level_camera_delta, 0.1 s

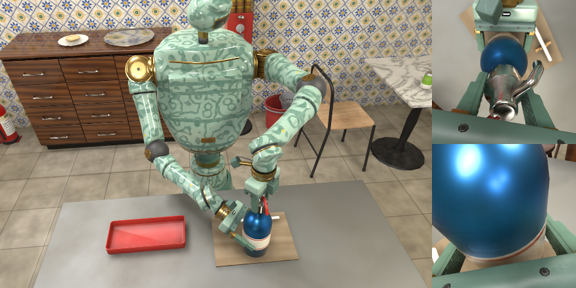R 125 914 629, 81 39 -45, -48 -1 -88, 91. L 123 753 632, 1 100 -1, 65 0 76, 45. Base. Camera 991, -1 64 77, 100 1 0

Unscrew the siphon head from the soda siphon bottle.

R500501500500500499490 L500498500500501500490 B500500500
